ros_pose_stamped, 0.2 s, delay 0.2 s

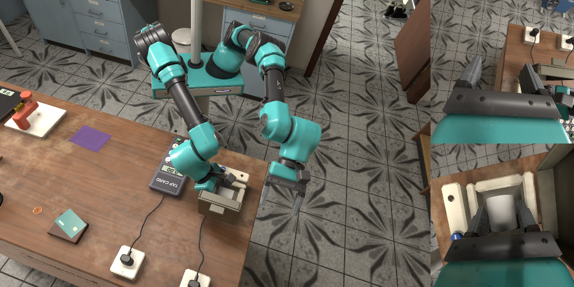R 826 -11 64, 29 57 -77, 89 -45 -1, 55. L 949 102 216, 69 -35 -64, -45 -89 0, 73. Camera 1217 -156 867, -59 15 -80, 16 99 7
right_pose: {position: {x: 0.8261, y: -0.0110, z: 0.0636}, orientation: {x: -0.802, y: -0.490, z: -0.289, w: 0.180}}
right_gripper: {position: 0.0546}
left_pose: {position: {x: 0.9486, y: 0.1019, z: 0.2157}, orientation: {x: 0.879, y: -0.212, z: 0.416, w: 0.098}}
left_gripper: {position: 0.0730}

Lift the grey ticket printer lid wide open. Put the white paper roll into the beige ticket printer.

right_pose: {position: {x: 0.8222, y: -0.0169, z: 0.0834}, orientation: {x: -0.802, y: -0.490, z: -0.290, w: 0.180}}
right_gripper: {position: 0.0547}
left_pose: {position: {x: 0.9487, y: 0.1016, z: 0.2157}, orientation: {x: 0.879, y: -0.212, z: 0.416, w: 0.098}}
